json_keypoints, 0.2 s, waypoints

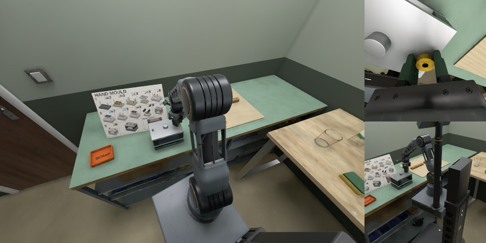R 465 -80 137, 0 0 -100, 48 -88 0, 31. Base. Head -28 48. Camera 10 130 696, 59 -32 -74, -47 -88 0
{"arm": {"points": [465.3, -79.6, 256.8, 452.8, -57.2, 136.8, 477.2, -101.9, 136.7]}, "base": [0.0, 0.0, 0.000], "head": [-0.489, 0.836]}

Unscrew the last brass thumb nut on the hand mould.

{"arm": {"points": [464.4, -80.6, 256.7, 446.9, -69.2, 136.9, 480.5, -90.7, 136.5]}}
